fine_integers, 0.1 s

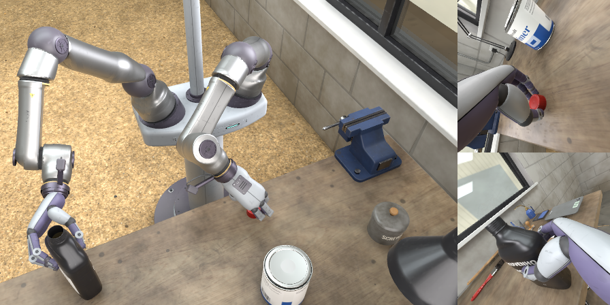R 604 -503 1014, 87 39 -31, 41 -91 0, 51, tips 17 17 137, 26 84 138, 5 85 138, -15 85 134. L 585 -35 920, -16 32 -93, -88 -47 -2, 31, tips 17 -27 137, 25 -75 138, 5 -73 138, -11 -29 82. Camera 1166 -329 1881, -62 24 -75, 35 94 0
60417,-50295,101414,-23089,-4897,-16768,5062,1660,1749,13669,2550,8447,13784,550,8476,13798,-1485,8506,13360,58480,-3486,92042,-24960,14854,4538,3063,1709,-2712,13657,2462,-7505,13762,550,-7345,13799,-1085,-2872,8192

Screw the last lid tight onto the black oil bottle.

60396,-50305,101419,-23082,-4889,-16769,3449,2055,5835,12391,2358,6045,13218,550,7042,13415,-1490,7966,13271,58478,-3489,92038,-24959,14854,4540,1563,2085,-6854,11960,2263,-5325,13067,550,-5188,12820,-1084,-2772,7692
